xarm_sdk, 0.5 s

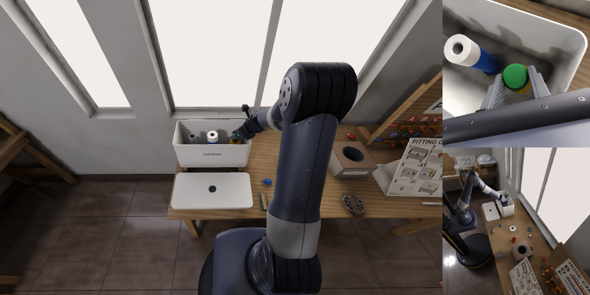R 587 83 203, 43 38 -82, 66 -76 0, 39. Base. Camera 17 154 802, 63 0 -77, 0 -100 0
arm.set_servo_cartesian([586.9, 82.6, 202.8, -180.0, -34.9, 40.9])
arm.set_gripper_position(301)
base.move(0.0, 0.0, 0.0)

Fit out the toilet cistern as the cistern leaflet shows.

arm.set_servo_cartesian([585.8, 82.9, 195.8, -180.0, -34.9, 40.9])
arm.set_gripper_position(214)
base.move(-0.1, 0.0, 0.0)
